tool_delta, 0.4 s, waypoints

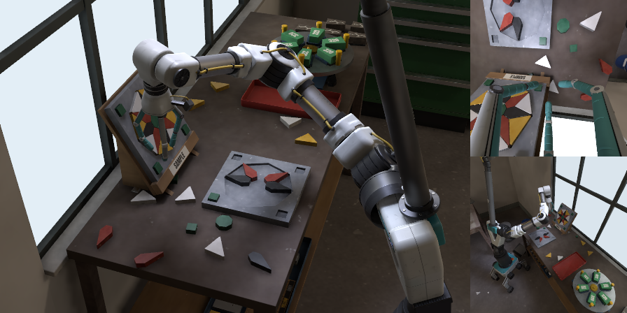R -202 969 1290, -2 99 12, -72 7 -69, 50, tips 0 -31 200, 27 15 200, -27 16 200. Base. Camera 1974, -1 61 79, 100 1 0

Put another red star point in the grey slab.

R435572504516474479501t500500500i500500500m500500500 B500500500
